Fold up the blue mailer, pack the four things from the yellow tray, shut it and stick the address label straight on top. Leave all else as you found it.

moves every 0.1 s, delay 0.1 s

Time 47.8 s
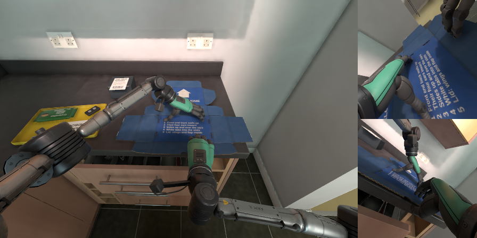C544 R516604323506583556508444582030t515525624i521570625m504569625r488570622l472572609e595586259 L507610365501600506400502497096t514537606i521371608m504369607r487369604l469375584e436564297 E502540

R497482509 L500509500t501499501i501500500m501500502
R498478514
R498478517500499500500 Lt502499501i500499500m501502503
R499482518502498500500t501503500
R500488515t501505500 Lm500503503
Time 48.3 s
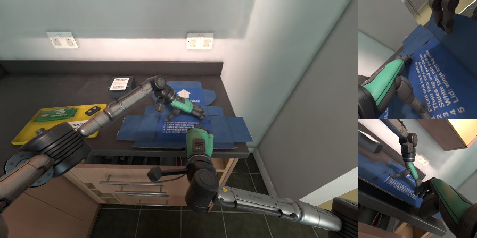C544 R515596327506583556508444582034t514520625i521570625m504569625r488570622l472572609e593585263 L507610366501600506400502497096t514537605i522370607m504368607r487369604l469375584e436564297 E502540

R501494509t502507500 Lt503499501
Rt502509499e502496503 L499510499m501504503
Rt502511499 Lt503498502i500501501m501504503
Rt502512498
Rt502512498
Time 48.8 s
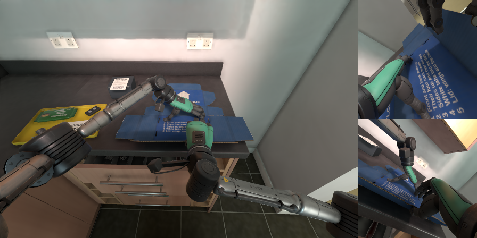C544 R514592330505582557507442582036t514519625i521570625m504569625r488570622l472572609e593583265 L507610366501600507400502497096t514537605i521369607m503368607r487369604l469375584e436564297 E502540

Rt502512498 Lt504498502m501505503
Rt502512498 Lt504498503
Lt504497503i501502500m502505504
Rt502511498 Lt505497503
Lm502506504
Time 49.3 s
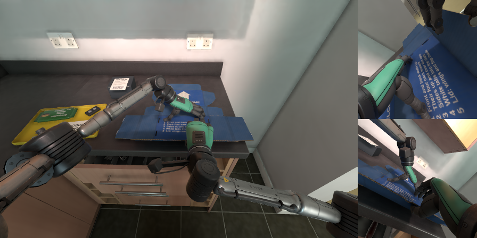C544 R514593330505582557507443582031t515524624i521570625m504569625r488570622l472572609e593583265 L507610366501600507400501497096t514537605i521370607m503368607r487369604l469375584e436564297 E502540

Rt501510498
Li500501501
Lm502507504
hold
R501499506501500500500t501503500i500496500m500496500r500496500l500496500 Lt505497503
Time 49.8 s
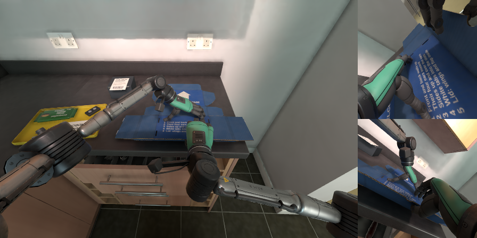C544 R514593330505582557507442582029t515526624i521570625m504569625r488570622l472572609e593583265 L507610366501600507400502497096t514537605i521370606m504368608r487369604l469375584e436564297 E502540

R501497513502499500500t501507499m500499500r500494500l500495500 Li500501501
R501496521503498500500t502519495i500491498m500496499
R501497529505497500500t503532488i499487495m500494497 Lm502508505
R501502533506497500500t504530488i499488495
R501508534506497500500t503519493i500494498m500495499r500499500l500498500
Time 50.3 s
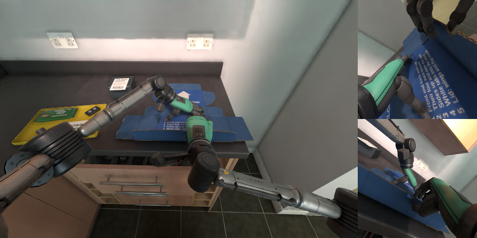C544 R514591337504580560505440579011t515536622i521559623m504564624r488564622l472567609e594582266 L507610366501600507400502497096t515537605i521370607m504368608r487369604l469375584e436564297 E502540

R501511532506498500500t502509498i500495499m500499500r500497499l500497500e501496505 Li500500502
R501513528505499500500t501503500i500498500m500500501r500497499 Lm505508504
R501514518503499500500t499481506i501508503m500504502r500503500l501503500 Lt504497502i500499500m505508504
R501509509t498478506 Li500500499m505508504
R501506502t499477505l500503500 Li500501499
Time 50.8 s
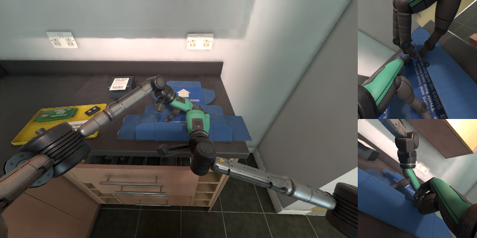C544 R515595349502575567502433575005t516542620i521561624m504563624r488563621l472565609e594580268 L507610365502600507400502497096t517537606i521370608m503369608r487369604l469375584e436564297 E502540

R501506501t498477504i500502500 Lt502497502
R500501502500500500500t498477504 L500501502500500500500m505508504
Rt498478503 Lm505507504
Rt498479503 Lt501498502i500499500
Rt498482502 Lm501503502
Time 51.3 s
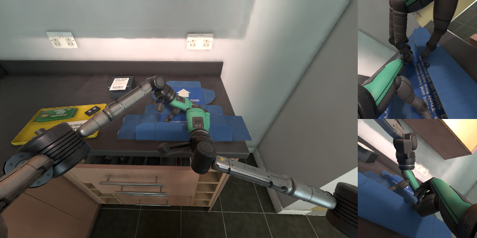C544 R514593350501573568502432573021t515530624i521565625m504565625r488566622l472568609e594580268 L507610366503600507400503497096t518536606i521371607m507373610r487369604l469375584e436564296 E502540

Lt499499501
R501507498498501499500t499491501 Lm500502501
R501507491496501499500t499494500 Lt499499500m499501500
R502504482493501499500t499497500 Lt499500500m499500500
R504496473489501499500t500500501 Lt498500500m498499500
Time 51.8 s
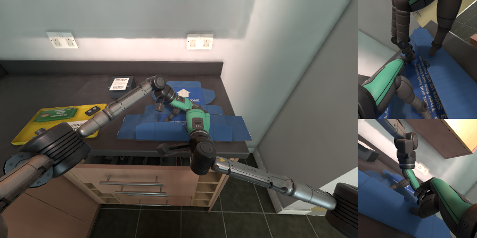C544 R514594348501575566502434575033t514518626i521565625m504565625r488566622l472568609e594581268 L507610366502600507400503497096t517536606i521370607m507373610r487369604l469375584e436564296 E502540

R508493471486500500500t500504500
R511497474483499501500t500506499e513492496 Lt498500500m498498500
R515504479484496502500t501508499e520489492 Lm498499500
R518508485487493504500t501508499 Lt498500500m498499500
R518510489490492506500 Lm498499500
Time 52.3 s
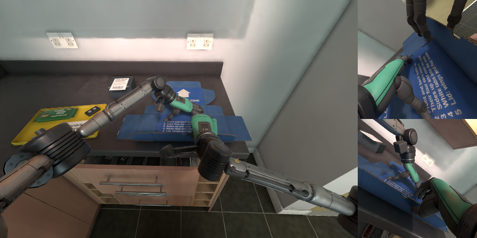C544 R518594335499588547501453588028t514522625i521565625m504565625r488566622l472568609e599578265 L507610366502600507400502497096t515537606i521370607m505371609r487369604l469375584e436564296 E502540

R515507493493493506500t500504499 Lm498499500
R509505495495496504500
hold
hold
hold
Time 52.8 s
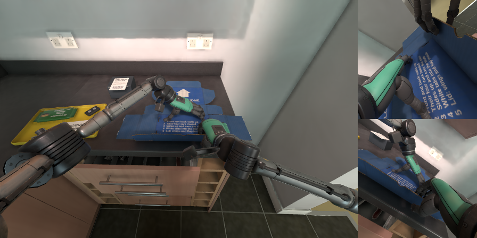C544 R524597331489593536496463593022t515528624i521565625m504565625r488566622l472568609e609573258 L507610365502600507400502497096t514537605i521370607m503369608r487369604l469375584e435564296 E502540

Lm500501500
R501500501500499500500t500496500i500503500m500504500r500503500l500503500 Lt500499501
R506501503498497502500t500491500i500509500m500509500r500509500l500509500 L500506500
R512501505497495505500t500489500i500511500m500511500r500510500l500511500 L500509500
R520501507495492508500 L499509500m501501500
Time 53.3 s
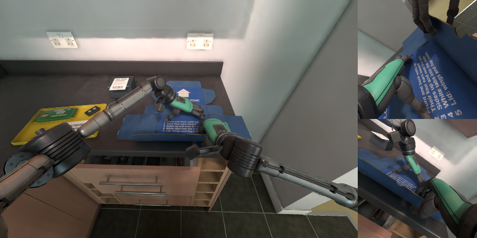C544 R525597331486593534494465593034t515522624i521572625m504572625r488572622l472574609e611572257 L508610366502600507400502497096t514537605i521370607m503369607r487369604l469375584e436564296 E502540

R527502509493489511500i500503500 L499509500t500499501
R534504510492487513500r500501500 Lm501501501
R538504510492487513500 Lt501499501i500501500m501501502
R539503512493489511500
R538502517494492509500
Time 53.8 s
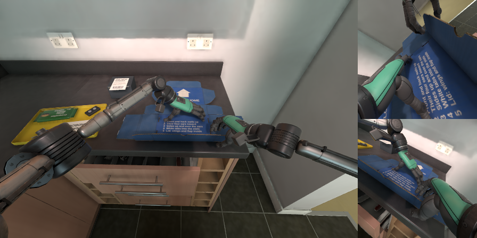C544 R540598335463591518481474595045t515517624i521577625m504577625r488577622l472579609e624556247 L508610366502600507400502497096t514537605i521370607m503369607r487369604l469375584e436564297 E502540

R524497529495496505500 Lm501502502
R504490541496501500500
R479488540497503497500e480518540 Lm502502503
R463491531497504495500t500502500 Lt501499501i500501501
R454497512497504495500t501503500 Lt501499501
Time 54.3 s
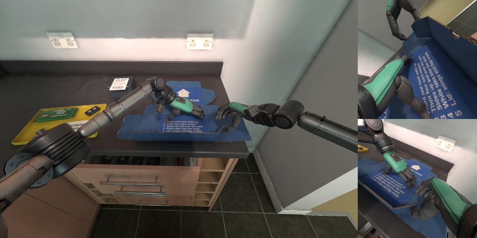C544 R543595350460591511479480596047t514515624i521577625m504577625r488577622l472579609e622554253 L507610366502600507400502497096t515537605i521370607m504369607r487369604l469375584e436564296 E502540

R452503495497505495500 Li500500501
R462506484498504496500t502503500 Li500499500
R475507480498503497500
R489506485498502498500t502501500
R496503494499501499500t502500500 Li500501500m501503503
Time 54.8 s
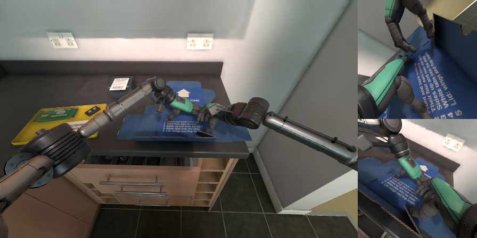C544 R525597346467594509484485598043t514518624i521577625m504577625r488577622l472579609e613562265 L508610366502600507400503496096t515537605i521370607m504369608r487369604l469375584e436564296 E502540

R503499506
R510496515t502499500
R521487520t501498500
R531477520500498499500
R531465508501493496500t499498500
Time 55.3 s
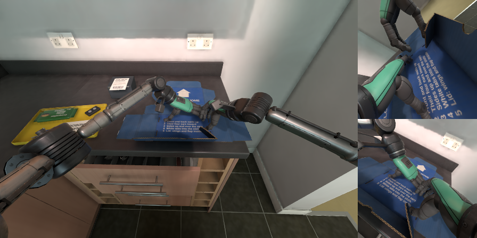C544 R530594350467594508484486598044t516518624i521577625m504577625r488577622l472579609e613561265 L508610366503600507400503496096t515537605i521371607m504369608r487369604l469375584e436564296 E502540

R525459493502488494500t499499500 Lm500504502
R521464492502484492500
R521476502501482492500t499500500
R522485511501481492500 Lt501499502
R522489515501481492500
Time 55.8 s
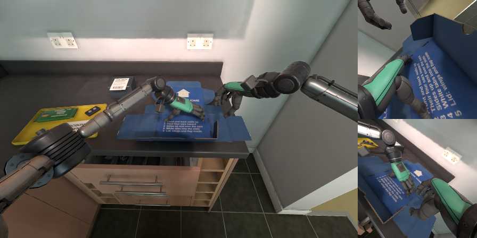C544 R543577350477597504460487591045t515517624i521577625m504577625r488577622l472579609e619550263 L508610366502600508400503497096t514537605i521371607m503369608r487369604l469375584e436564297 E502540

R522489516501481492500 Li500499500
R522489515501482493500 L499509500
R519492513501485494500e495493510 Lt501499501m501504503
R514495510501489495500
R508497506500494497500 Li500501500
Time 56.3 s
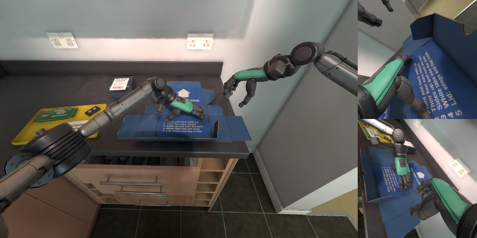C544 R554572356488599500434492574045t515517624i521577625m504577625r488577622l472579609e617547268 L508610366502600507400502497096t515537605i521370607m504369608r487369604l469375584e436564297 E502540

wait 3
Lt501498502m501505503
hold
R500502502
hold
hold
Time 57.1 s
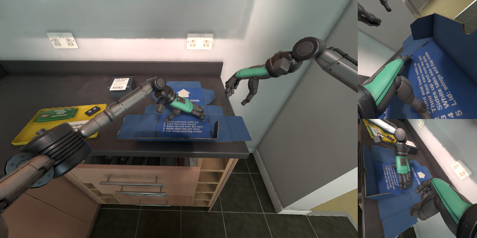C544 R555572357490599500431493572045t515517624i521577625m504577625r488577622l472579609e616547269 L508611366502600507400503497096t515537605i521370607m504369608r487369604l469375584e436564297 E502540

hold
Rt500499500i500502500
Rt500489501i500514499m500506500r500503500 Lt500498502
Rt499472499i500532495m500518499r500514499l500507499
Rt499458490i500539489m500536493r500529496l499517496
Rt501463484i500534485m500541486r500538490l498533486
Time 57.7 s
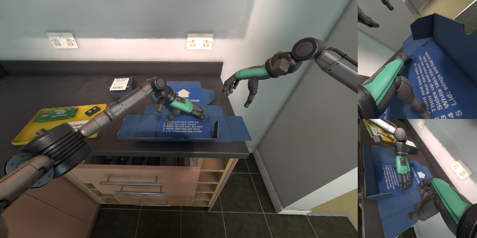C544 R555572357490599500431493572083t514497625i521601623m504590625r487587621l472584609e616547269 L508611366502600507400503497096t515537605i521370607m504369608r487369604l469375584e436564297 E502540

Rt500475484i500522487r500534486l497534480 Lm501505504
Ri500511492m500515492r500521489l500521484
Rt500495495m500508495r500512492l500510490
Rr500506496
Rl499504495 L498506500t500494506i500504504m500507505r500504504l502504505
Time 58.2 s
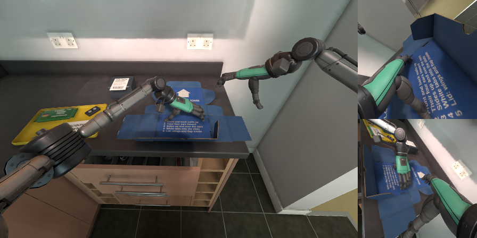C544 R555572357490599500431493572096t515464607i521629607m504629610r487629606l470621588e616547269 L508610366503600508400503497096t515537605i521370607m504369608r487369604l469375584e436564297 E502540

Rm500501499l499503496 L496497500t500489510i500510509m500511509r500510509l502509510
L492483501t500487511i500512510m500514511r500511510l502511511
L488464501i500514510m500515510r500512509l501511510
L486449501t501492505i500514509m500514508r500513508l501511509
L485442500500499500500i500514507m500513506r500513507l500510507
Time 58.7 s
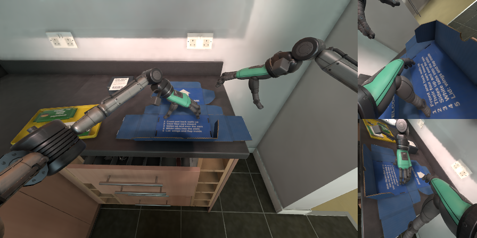C544 R555572356490599500431493572096t515463606i521629607m504631608r487630605l470623586e616547268 L504601365502600507400502497096t515525616i521385619m504384620r487383616l472389597e433562296 E502540

R497500500501498499500 L484450496499496499500t500496502i500515505m500512504r500513504l500509506
R491501501501496499500 L483468489497490496500t500496502i500512502m500511502r500512502l500509505e472495493
R482502504501492499500 L480487483495485493500t500494504i500508501m500511501r500511500
R471502506501487498500 L480498480495483492500t500492504i500510500m500512500r500512500l501506503
R462503508502483497500 L480500479496482492500t500492504i500512500m500512500r500512500l501509503
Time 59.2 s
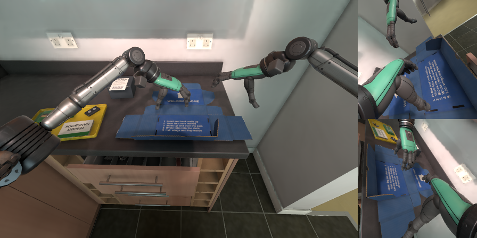C544 R550573358491600500425493566096t515463606i521629607m504631608r487630605l470623586e614547271 L495583361507600504402508481096t515517621i521405626m504404626r488404621l472403606e421558295 E502540

R459503508502481497500 L481502479496482492500t500489503i500511500m500512500r500512500l500510503
R460503508503481497500 L481502479495482492500t500489502i500511500m500512500r500512500l500510502
R460503508503481497500 L482501479495482492500t500486501i500505500m500505500r500505500l500506500
R460503508503481497500 L482501478495482492500t500489500i500505500m500505500r500505500l500504500
R459503508502481497500 L482502478495482492500t500491500l500504500
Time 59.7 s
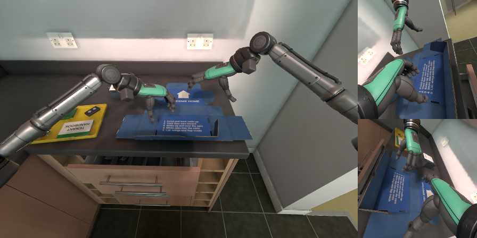C544 R530574362496600502408496538096t515463606i521630607m504631608r487630605l470623586e599549284 L487584350520598501415518451063t515498625i521421626m504420625r488420622l473417609e403564281 E502540

R459504508502482497500e462493522 L481502479495482492500t500490500m500503500
R459508508503482498500e460493520 L481502479496481492500t500490500
R465517508503484498500 L481502478496481492500t500498500i500503500m500502500
R477533505502489499500 L482501478495482492500t501484498i500510499m500505499
R490548502501495499500 L482501478495482493500t500497500i500499500m500499500
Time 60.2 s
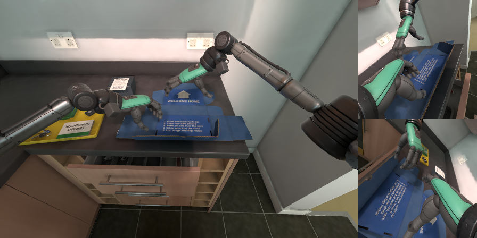C544 R511580366500600505400499508096t515463606i521630607m504631608r487630605l470623586e580546295 L478585339533594504439525425047t515487625i521425626m504424625r488423622l473420609e388562264 E502540

R498555500 L482501479495482493500i500496500m500498500
R500553500 L482503480496482492500t499504500
R501547500 L482509482496483492500
R500537500 L486518489496486494500
R499525499 L493530503497492496500
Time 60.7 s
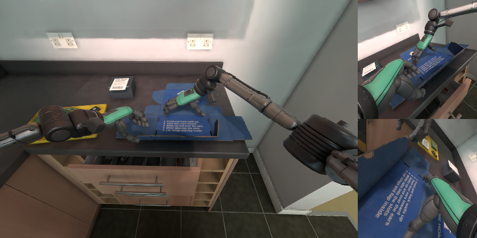C544 R509605367500600505400500505096t515463606i521630607m504631608r487630605l470623586e574557294 L469587329544590509468525409045t515483624i521423625m504423625r488423622l473420609e377549247 E502540

R500517500e499504499 L498536513e507523505
R501512501 L501533515e509524508
R501509501 L501523511
L500512505
Rt500501500
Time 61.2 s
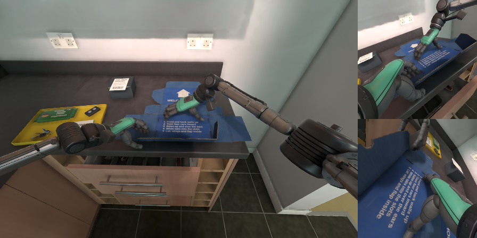C544 R509611367499600506400499505096t515463606i521630607m505632607r487630605l470623586e573559293 L468602335546588509472524407045t515483624i521423625m504423625r488423622l473420609e379556248 E502540

Rm499498502
Rt500501501
Rm499497503
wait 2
Rt500501501m499496503 L500500503
Rt500502502
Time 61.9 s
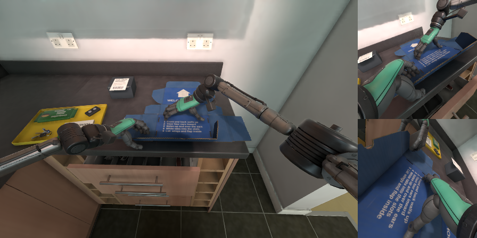C544 R509611367499600506400499505096t515463606i521630607m504632607r487630605l470623586e573559293 L468602335546589509472524407045t515483624i521423625m504423625r488423622l473420609e380556248 E502540

Rm499495504
hold
Rt501502502
Rm499494504 L499500501
R501508500 L496496508
R501510500 L493492517500499501500
Rm500493504 L498486530499498502500
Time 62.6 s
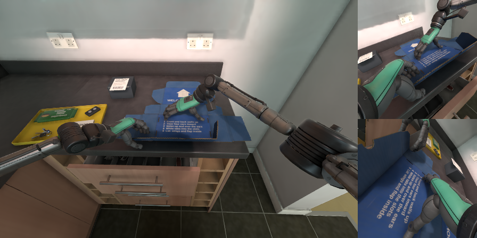C544 R509611367499600506400499505096t515463606i521630607m504632607r487630605l470623585e573559293 L467601336546589509472524407045t515483624i521423625m504423625r488423622l473420609e380556249 E502540

L507482539498497504500
R502510500 L524482538497497505500
Rm500493504 L538486529497496505500
L548495511497495505500
Rt501503503 L549503495497495505500t503497500
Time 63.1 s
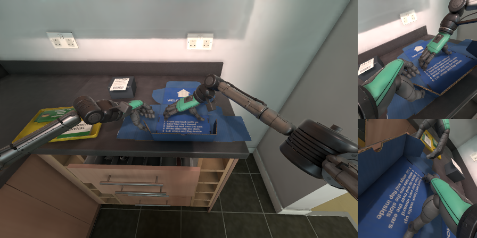C544 R509611367499600506400498505096t515463605i521630607m504632607r487630605l470623585e573559293 L474594351540591508476519405047t513485624i521423625m504423625r488423622l473420609e391566263 E502540

Rm500492505 L539509484498496504500
L525511481498497503500
L511509486499498502500t502500500
Rm500491505
L497499505
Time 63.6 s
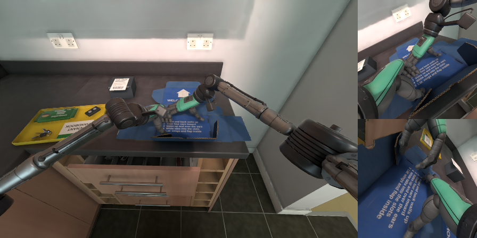C544 R509611367499600506400499505096t515463606i521630607m504632607r487630605l470624585e573559294 L490597345533594507481514403043t515481624i521423625m504423625r488423622l473420609e401575270 E502540

L491495514t501502501
L478490522
Rt501503504m500490506 L465487525
Ri499500501 L457486522500502501500t499501500
Rt500504504 L456486517501505501500e477477492
